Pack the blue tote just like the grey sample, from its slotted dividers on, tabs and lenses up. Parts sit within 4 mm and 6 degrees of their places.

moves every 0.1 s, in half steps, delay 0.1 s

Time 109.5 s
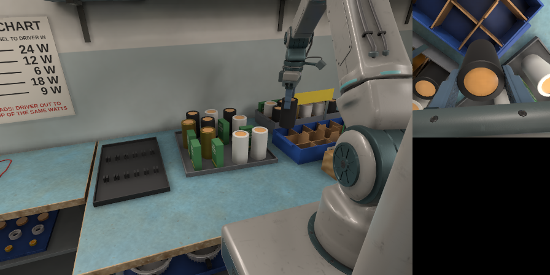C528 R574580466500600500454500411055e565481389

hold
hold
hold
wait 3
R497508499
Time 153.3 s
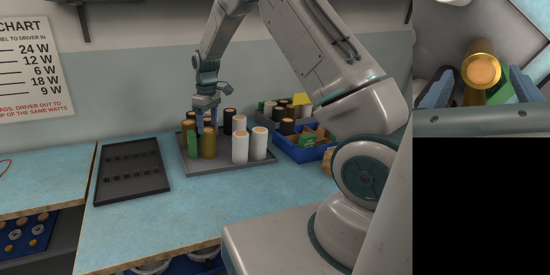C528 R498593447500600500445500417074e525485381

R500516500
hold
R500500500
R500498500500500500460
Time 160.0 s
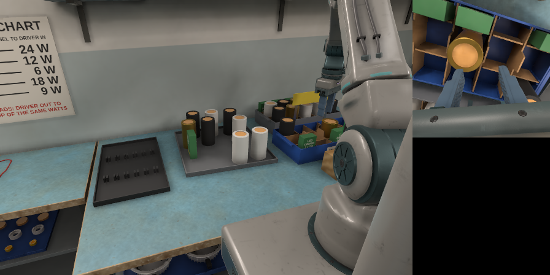C528 R602585459500600501422501438044e569483391

R389502489500512500500
R389504489498512501500
R389504489498512501500
R388506490500512500500
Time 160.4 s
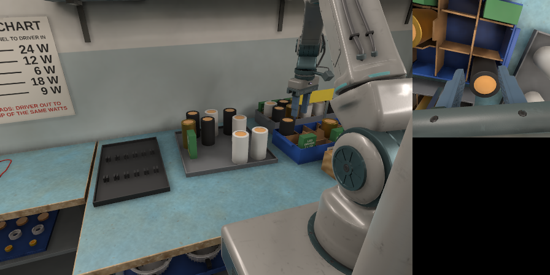C528 R578585457500600501417501444044e556479386

R388504490500514500500
R388504490500514500500
R389506489500514500500
R389506489500514500500
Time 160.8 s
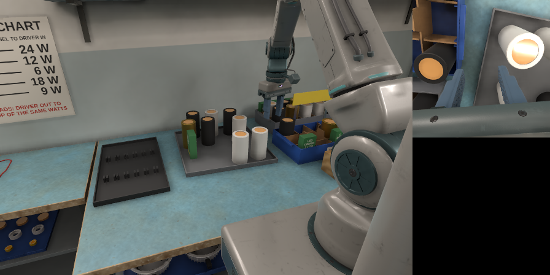C528 R553586455500600501412501453044e545478383

R388504490500514500500
R388504490499512503500e443512487
R389506487499512503500e444514489
R389506489500512500500
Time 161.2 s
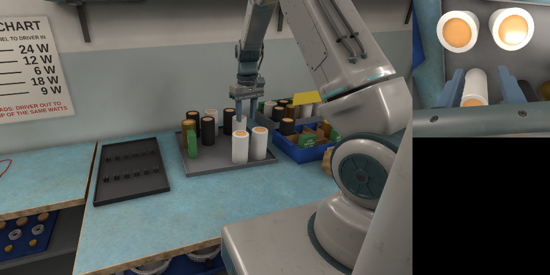C528 R529587452500600500407500463044e533480380

R389504489500512500500
R388506490500512500500
R389506489500510500500
R389506489500510500500
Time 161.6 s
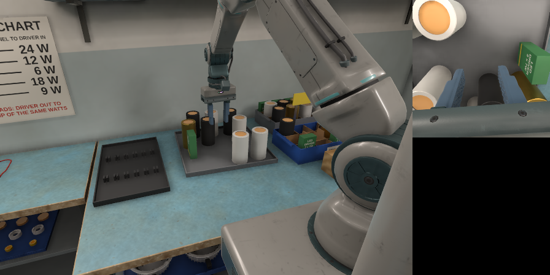C528 R505588450500600500404500471044e522484378

R407504490501508502500
R431504495501504502500
R461502498500502500500
R485500499
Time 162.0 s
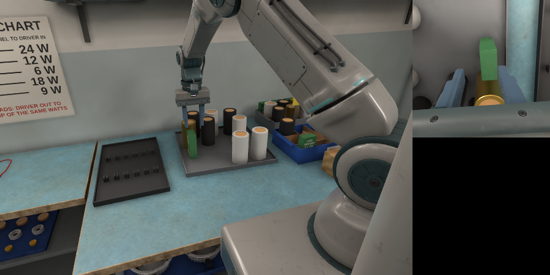C528 R484589448500600500403500477044e513490377

hold
hold
hold
R503514501
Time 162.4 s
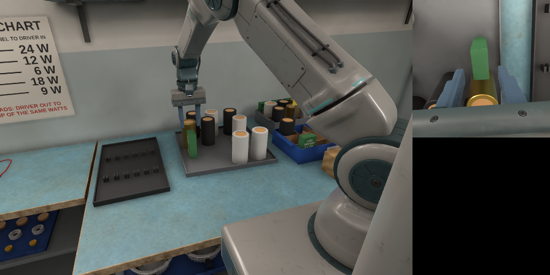C528 R482589448500600500403500477044e512490376

R503530501
R503544501
R502548499
R502544499
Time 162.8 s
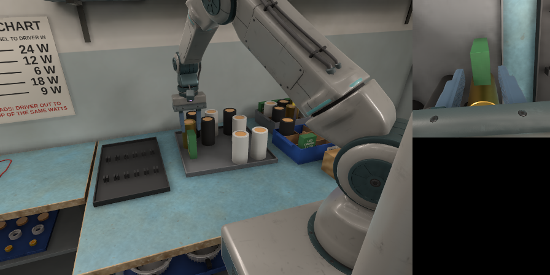C528 R483595448500600500403500477044e511493378

R500532500
R502518499
R502508499501500502460
R500502500501500502460
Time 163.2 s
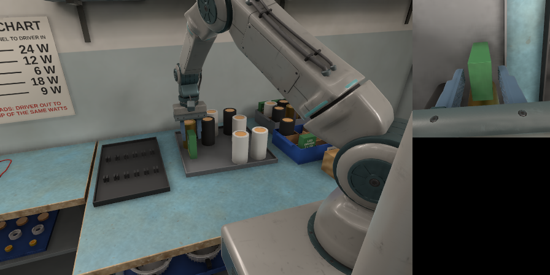C528 R483602448500600500403500477044e510496380

R500498500500500500465
hold
R500496500
R500478500
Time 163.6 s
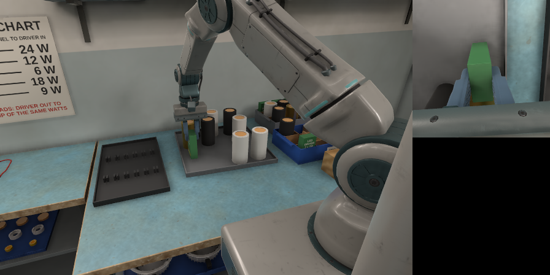C528 R483602448500600500403500477025e510496380

R500452500
R500424500e509470476
R504404501500502500500e516464470
R523402499500506500500
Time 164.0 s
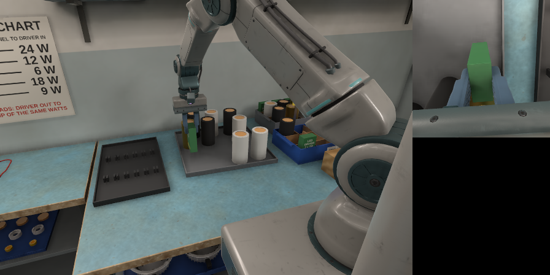C528 R483593448500600500403500477025e511492377

R546412500500512500500
R573434498500520500500
R591456496499526498500
R602476497497532499500
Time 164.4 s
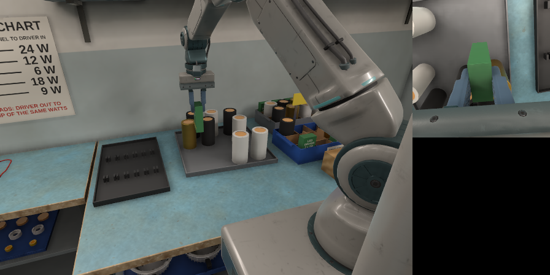C528 R492574448499600501401500486025e519482371

R606486498500538500500
R606492496500540500500
R605492494500542500500
R606494496499544498500
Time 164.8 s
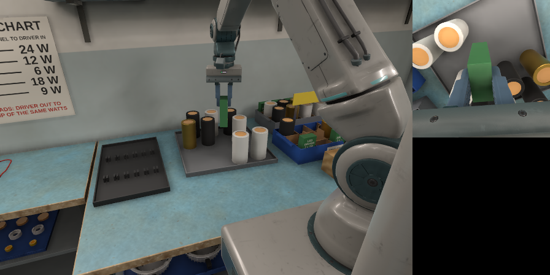C528 R515571447499600500401499513025e528475369

R606494498499544498500e522488497
R606494496500546500500
R606494496500546500500
R608494495499546498500
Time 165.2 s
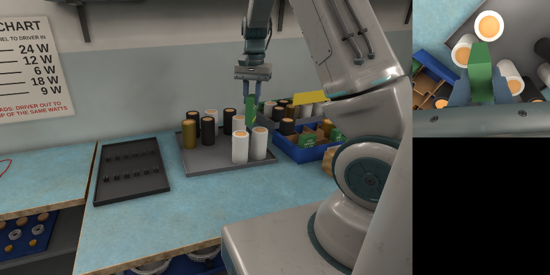C528 R538569446499600500411499546025e534472368

R606494496499546498500
R606494496500544500500
R606494496500544500500
R606494496499542498500
